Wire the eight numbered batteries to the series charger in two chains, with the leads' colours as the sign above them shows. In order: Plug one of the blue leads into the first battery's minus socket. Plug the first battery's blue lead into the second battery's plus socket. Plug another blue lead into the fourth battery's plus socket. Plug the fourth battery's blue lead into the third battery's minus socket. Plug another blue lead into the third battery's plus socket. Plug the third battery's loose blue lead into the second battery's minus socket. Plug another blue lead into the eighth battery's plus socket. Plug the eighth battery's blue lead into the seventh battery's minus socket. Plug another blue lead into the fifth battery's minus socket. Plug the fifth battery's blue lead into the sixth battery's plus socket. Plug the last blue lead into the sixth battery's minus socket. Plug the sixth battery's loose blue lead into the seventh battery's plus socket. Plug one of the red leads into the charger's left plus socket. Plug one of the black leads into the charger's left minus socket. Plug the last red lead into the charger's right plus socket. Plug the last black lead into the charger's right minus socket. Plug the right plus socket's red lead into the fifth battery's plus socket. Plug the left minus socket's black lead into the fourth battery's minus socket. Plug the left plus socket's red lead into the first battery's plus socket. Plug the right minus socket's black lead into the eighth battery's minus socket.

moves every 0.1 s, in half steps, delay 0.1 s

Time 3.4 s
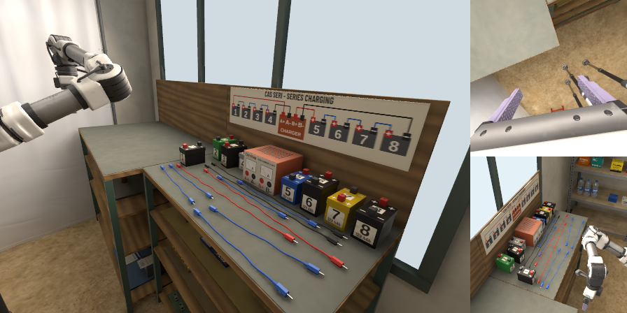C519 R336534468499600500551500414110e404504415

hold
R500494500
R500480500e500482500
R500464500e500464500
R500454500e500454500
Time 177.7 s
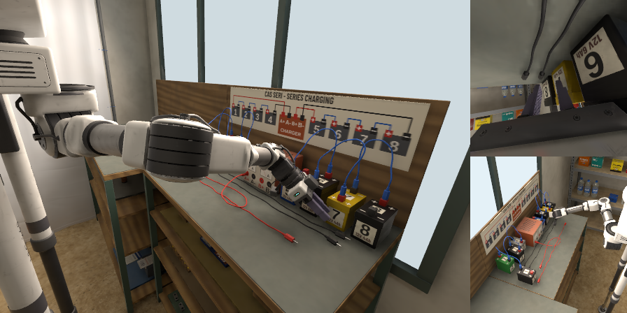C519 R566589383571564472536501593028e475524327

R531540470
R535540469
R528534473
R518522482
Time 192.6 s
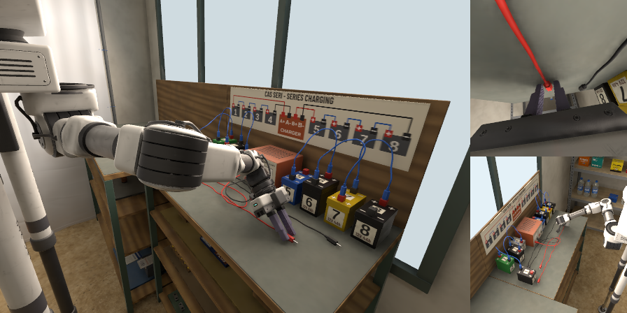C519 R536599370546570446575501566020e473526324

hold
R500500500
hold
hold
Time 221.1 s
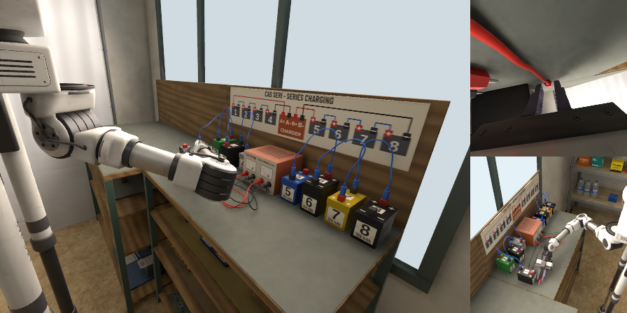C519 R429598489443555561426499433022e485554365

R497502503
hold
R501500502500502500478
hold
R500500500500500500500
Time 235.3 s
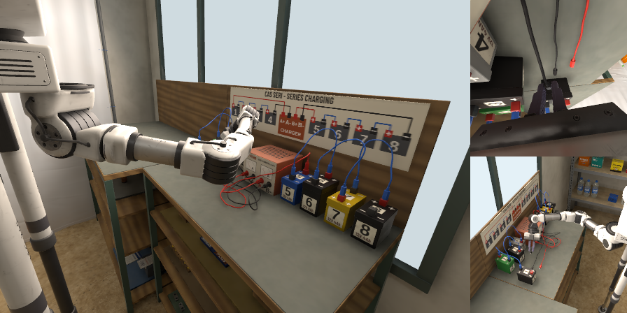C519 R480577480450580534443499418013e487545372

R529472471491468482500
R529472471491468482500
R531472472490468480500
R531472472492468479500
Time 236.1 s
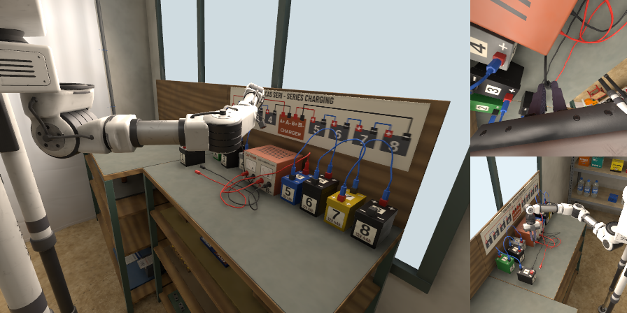C519 R493565468466594505485500401013e488528379

R536476475500468477500e497450488
R536476475500468479500e494446485
R536474475500468479500e494454481
R536476475502468479500e496474478
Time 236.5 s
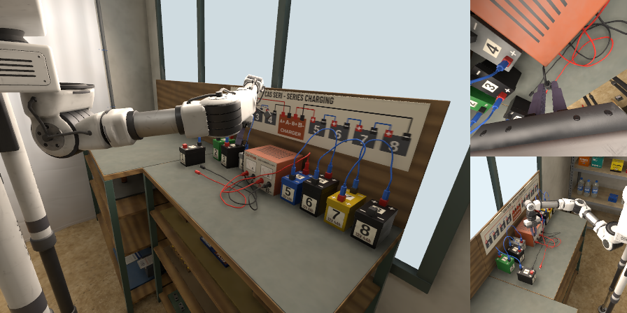C519 R500560463481598498508500400013e488518378

R539474478504468478500e496476480
R540476480505468480500e496480478
R543476483506468479500
R544476485508468479500
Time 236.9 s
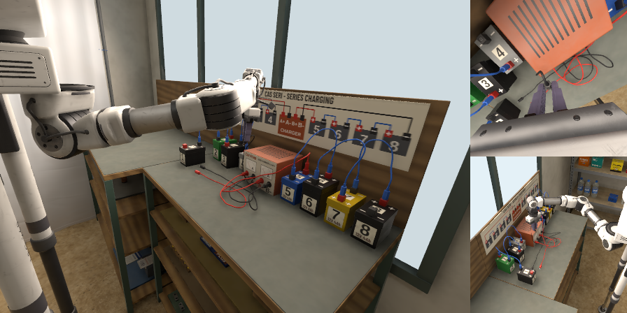C519 R508555458496600499531500405013e487513374

R545480489508468479500
R544480495509468481500
R545484504511470482500
R543486512513470482500
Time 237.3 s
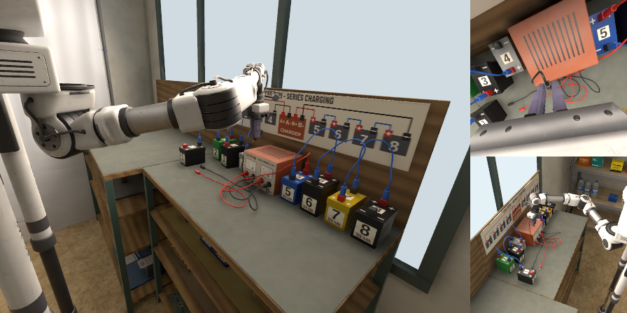C519 R518550456510599506552500415013e486512369

R540492524514468483500e500502492
R534496532514468483500e501508498
R528502538516468483500e506530500
R519508544516468485500
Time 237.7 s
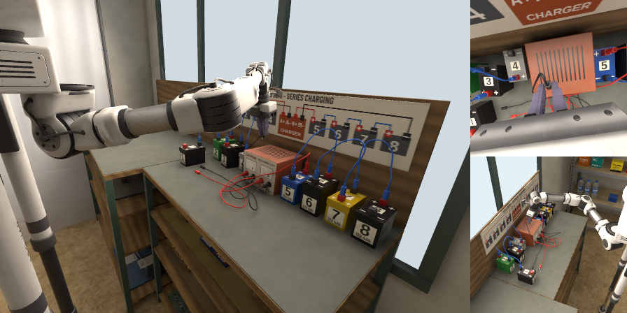C519 R525549462518597519570500429013e486513367

R513510546517468487500
R510512547517468487500
R506514548519468488500
R502516549520468490500
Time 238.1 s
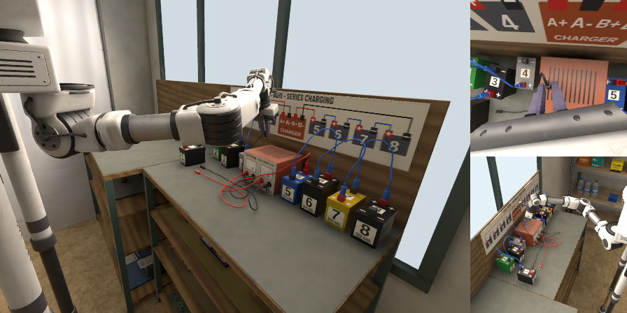C519 R528551471521591535585500447013e488520367

R501516548520468490500
R499518548521468492500
R496520551521470492500e503538510
R493524556519472494500
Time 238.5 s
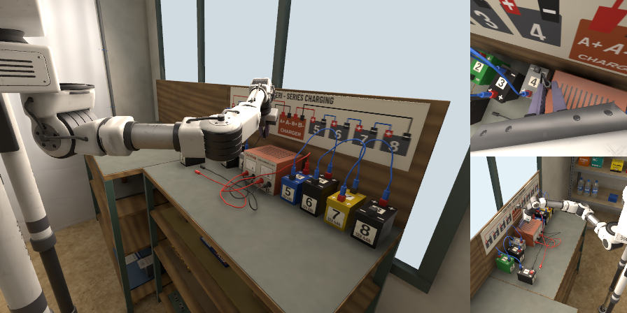C519 R528555481517584552595501468013e488529368

R491532563513480496500
R491538569510486497500
R490534559
R493524540502498499500
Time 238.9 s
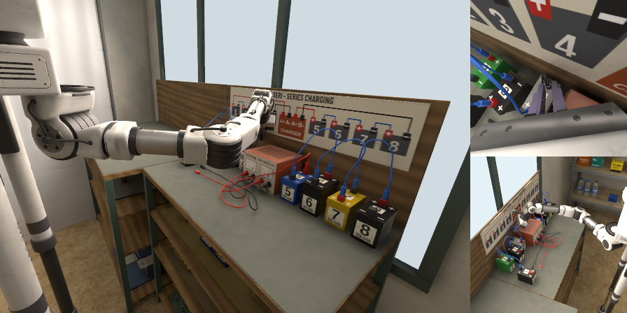C519 R526562495511579561598500481013e488537375

R497512520
hold
R500500500
hold
R499502498
R499508498
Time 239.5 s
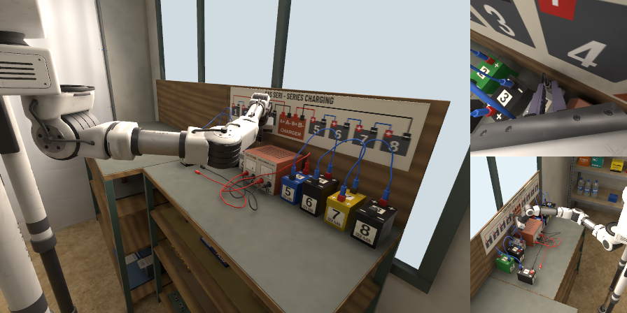C519 R526564498511578561598501481013e488538379

R498514499501500498500e500504492
R498516499e500504492
R499516498e499508498
R500518500e499508496
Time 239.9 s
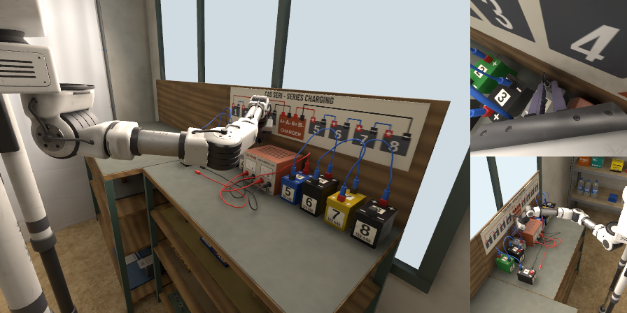C519 R525567498512578562598499481013e488539378

R500518500
R500512500
hold
hold
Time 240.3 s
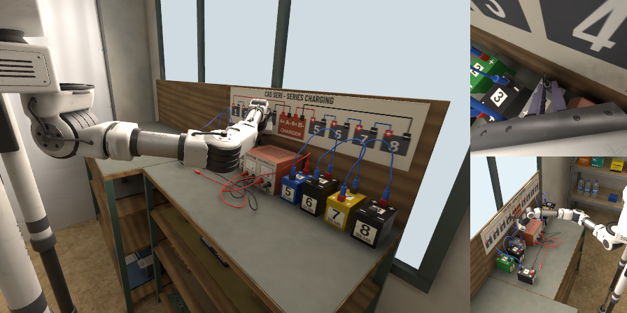C519 R525569498512577562598499481013e488540377

R500512500
R501520502
R501526504
R499528504
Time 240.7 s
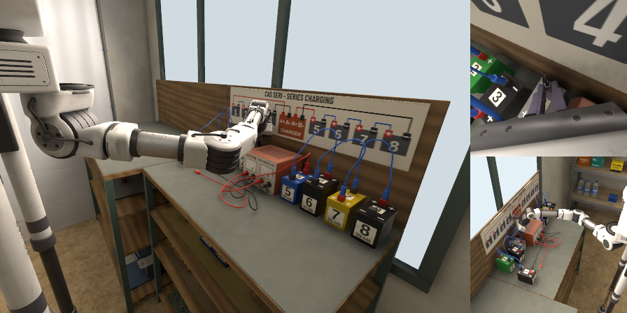C519 R526570498512577562598499481013e488541377

R500528506
hold
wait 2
R501508502
R500498500
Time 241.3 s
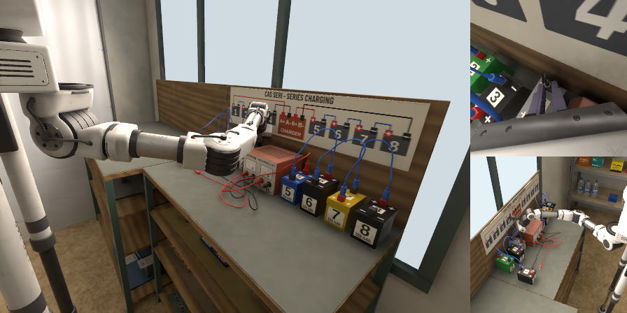C519 R526572498513577563598499481013e488543377

R499496498
hold
hold
R498496501500500500512
hold
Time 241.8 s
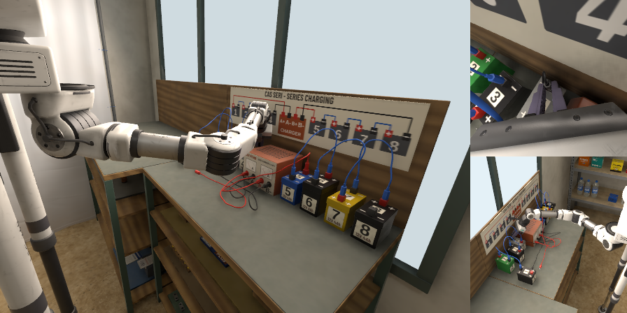C519 R526572498512578562598499481013e488542378

hold
hold
R499498498
hold
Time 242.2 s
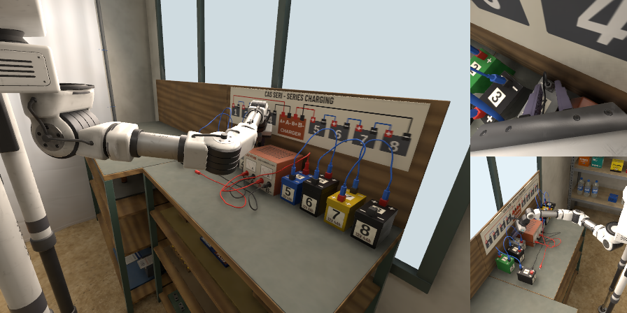C519 R525571498512578562598499481025e488542378

R501498496
R499490490
R497476476500500500496
R496460457
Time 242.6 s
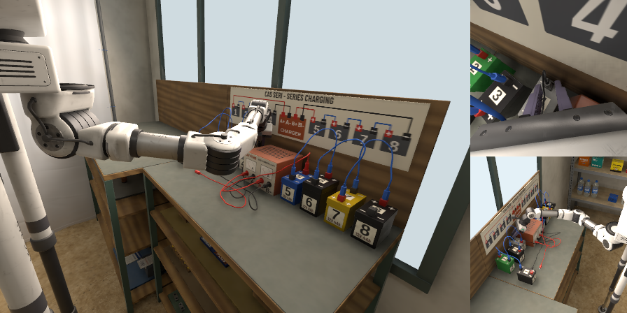C519 R525570496512578562598499481025e488542377

R499452440496504501500e502470449
R502452427494508502500
R502460427488516503500
R501470433483524507500
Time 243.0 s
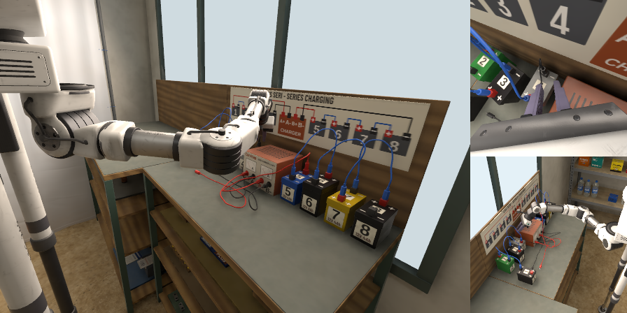C519 R525560483514579559597499477021e488537367

R498478442479530508500
R496482443478532509500
R493482446478532511500e497452488
R491484446478532511500e496448495
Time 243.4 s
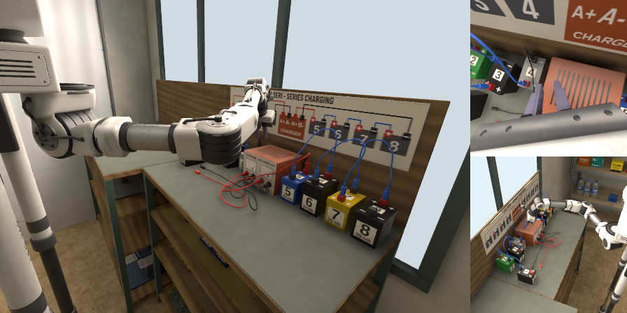C519 R525555471521588543590500457021e488529362

R486486446479534512500
R482488447481534514500
R479490448482532516500
R471494452482532516500
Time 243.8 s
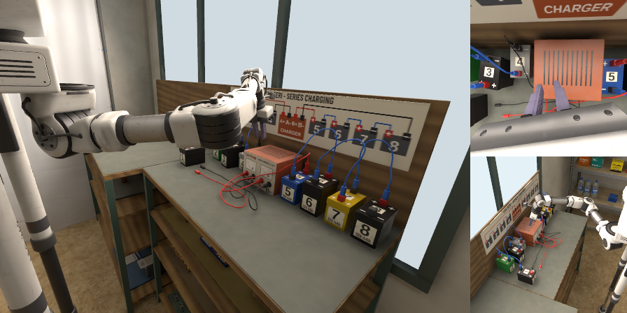C519 R522552460520594526577500437021e487520360

R464498456482532516500
R460502462484534517500e496482495
R455508467485534519500e497486497
R453512474487532520500e499490502
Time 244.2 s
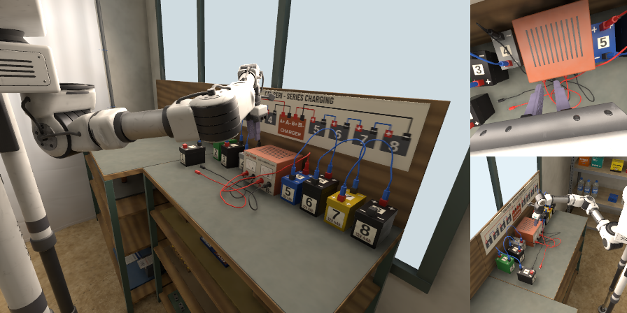C519 R514552451513599510560500420021e486516359

R449516482487532520500
R447518490489532520500e501496510
R447522497490532522500e498484507
R449526502490532524500e498486509
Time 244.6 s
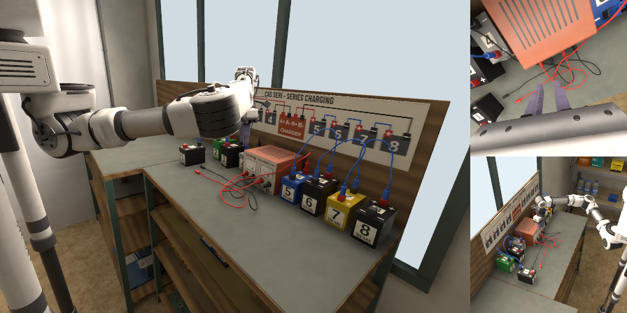C519 R504555448500600500540500409021e486514360

R450526506492534523500e501500512
R451528510494534523500e505518509
R451530512497532524500e506526507
R453530516498532523500e506528505
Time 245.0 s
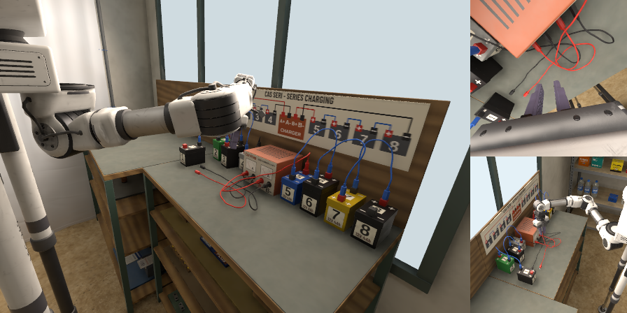C519 R493561449484599497517499401021e486514362

R456530519498532523500e504530501
R456530519498532523500e504534499
R458532521500534523500e503534497
R459534522502534522500e502536493
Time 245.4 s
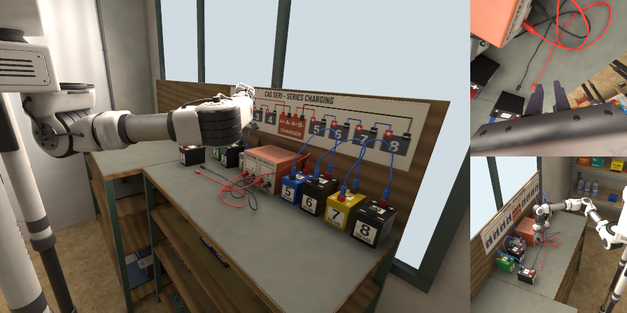C519 R484567453467595501494499400021e487520363

R461534524505532524500
R461534524507532523500e501560483
R463534523507534523500e498562478
R464534525509534522500e495560476
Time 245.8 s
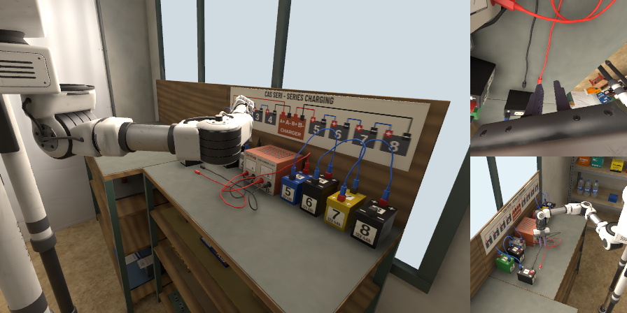C519 R475574458454588514471499404021e488529361

R466534527510532520500
R466536527510532520500
R468538526512532519500
R470538525512532519500
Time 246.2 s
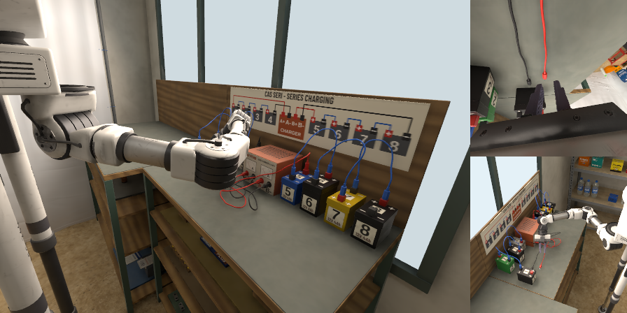C519 R468582463447579531449499414021e486541356

R475530522511526516500
R482520516509518510500
R490512509506512507500
hold
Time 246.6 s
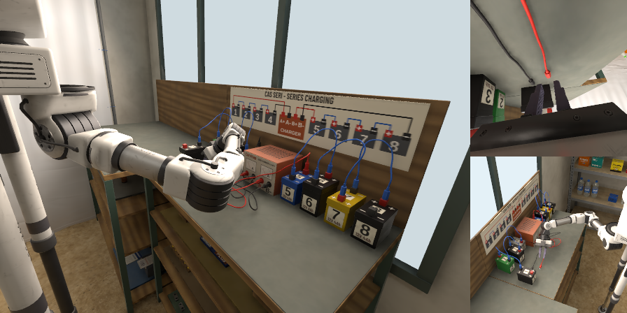C519 R464587467446571545435499424021e484551351

hold
hold
R490514507
R480530518499500498500
R470544527e501512525
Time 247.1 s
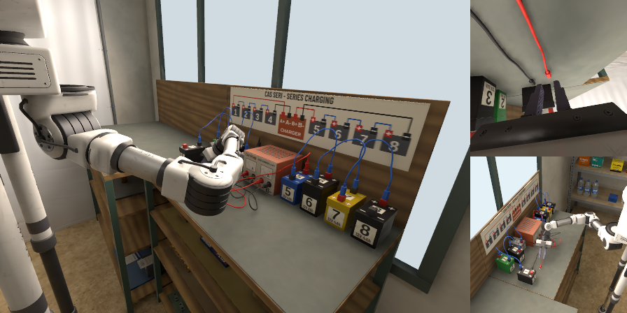C519 R463589468446570546434499425021e483553351

R467546530
R471536523
R481526514
hold
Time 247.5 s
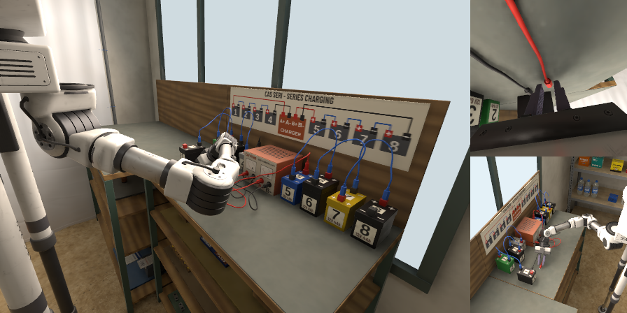C519 R457597474446571546434499425021e483556356

R497504503
hold
R500500500500500500479
hold
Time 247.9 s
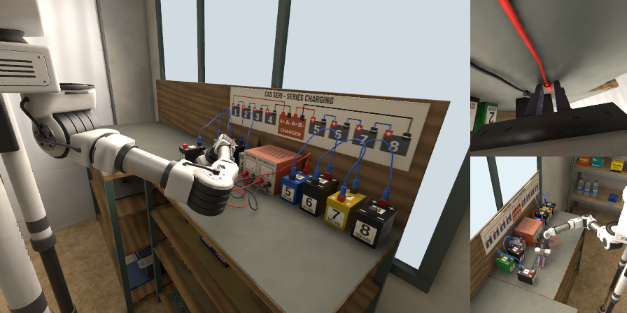C519 R456599475447571546434499425021e483557357

hold
hold
hold
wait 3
R500494500497498497500
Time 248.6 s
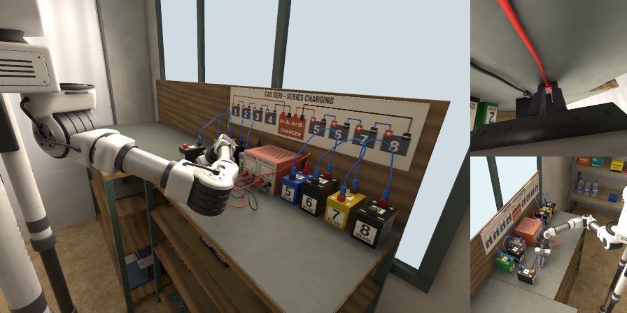C519 R456599474447571546434499425013e483557356

R499488498493492492500
R499478496490486486500
R498472494487480483500
R498466492486476479500
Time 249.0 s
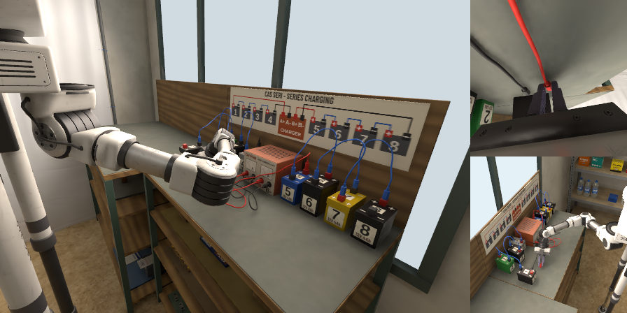C519 R456596474449577539439500420013e485552359

R497464490485474477500
R496464493484474475500e513430544
R494464495486476475500e509430545
R491466496488476474500e505432546
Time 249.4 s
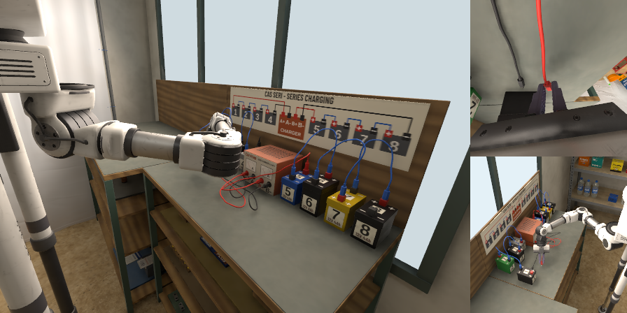C519 R455588472457588521455500411013e488539368

R489466499490474474500
R488466503490474474500
R487466506490476474500
R484468509492476473500
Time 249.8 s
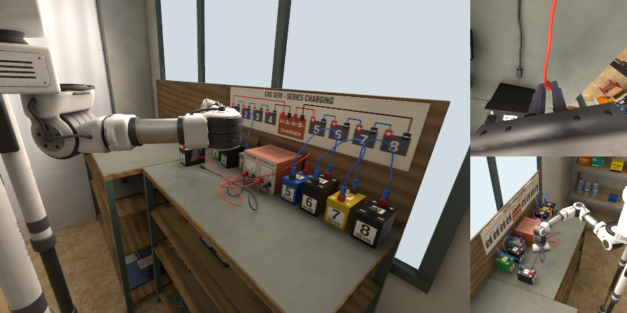C519 R453581472472596508471500404013e488526377

R484468511494474473500
R485470513496474472500
R484472515496476472500
R482474518498476471500
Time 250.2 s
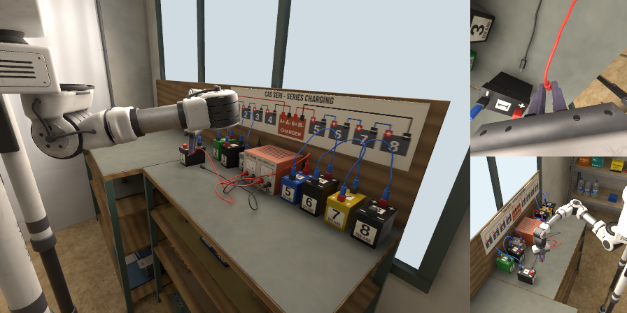C519 R449575475490600501489500401013e486516387

R483476520498474471500e480452545
R483476522500474473500e477454544
R484478523502476472500
R484480523504476472500
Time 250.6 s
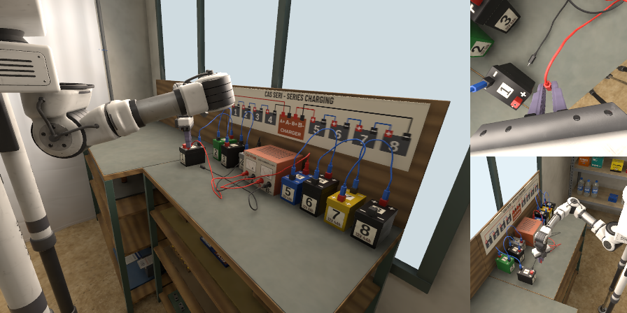C519 R446569479510599500507500400013e482506397

R483480526504474472500
R483482526505474474500e480488539
R483482528507474473500e485500536
R484486530509476472500e485498534
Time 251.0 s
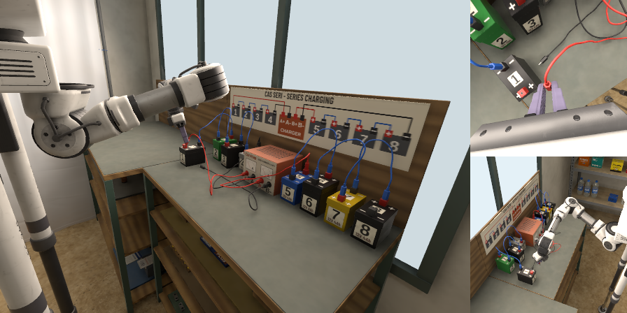C519 R442566484529595507525500403013e477501405

R484486530509476472500
R484488530511474474500
R484488532512474476500e486498525
R485492534514474475500e493516525
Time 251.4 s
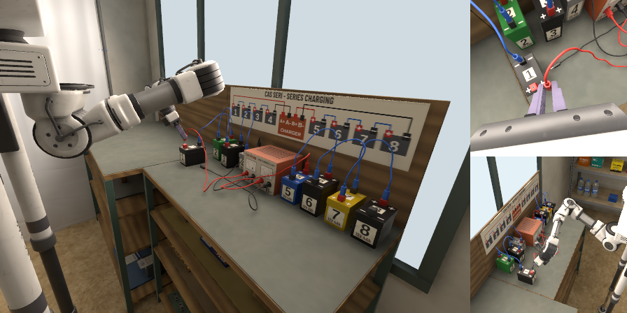C519 R439563491544587521542500409013e474499411

R485496534514476475500e494512523
R489502532514476477500e490500517
R492504529515478479500
R496508522512482484500
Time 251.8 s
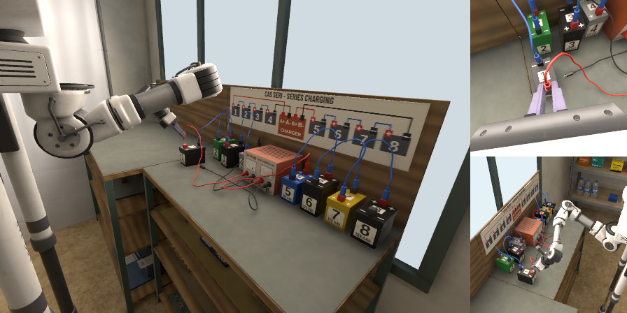C519 R436562497553576537557500418013e472500416

R500508515507488490500
hold
hold
hold
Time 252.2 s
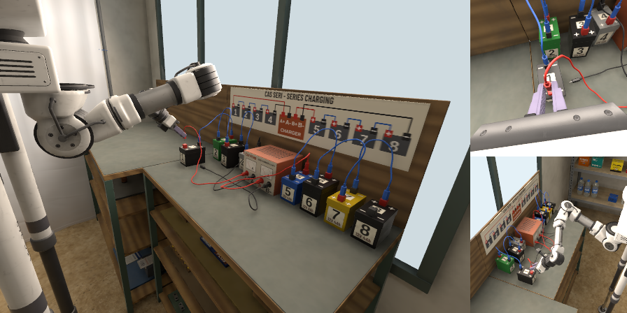C519 R436563500555571544563499422013e471500417

R500508500502500499500
R501516502
R501520502
R500518500
R500516500
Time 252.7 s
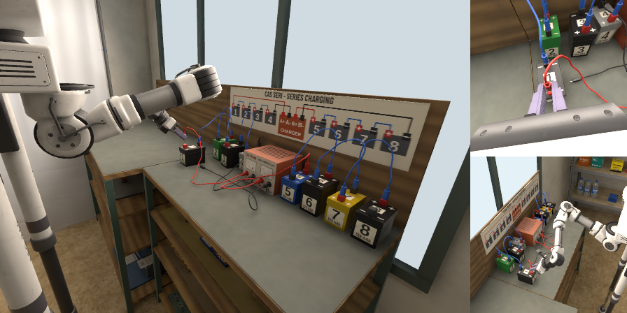C519 R436566500556570545563500422013e472502418

R500516500
hold
R500508500
hold
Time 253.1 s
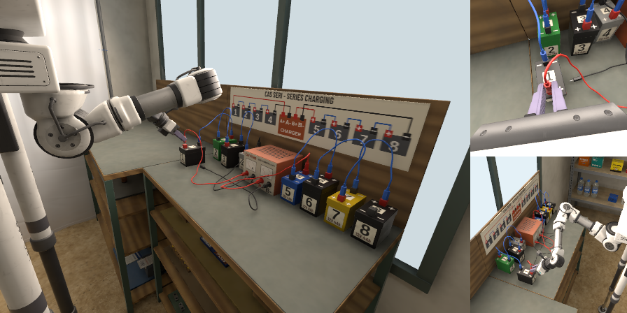C519 R436568500556570545563500422013e472503419

hold
R501514502
R502520501e501504502
R503526503e499506504
R506528505
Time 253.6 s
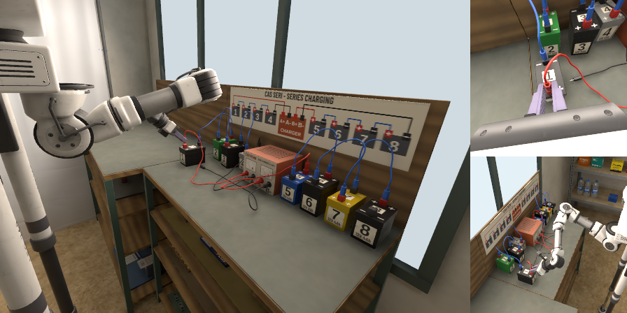C519 R436569500556570545563500422013e472504419

R506528505
hold
hold
R502508501
R500498500
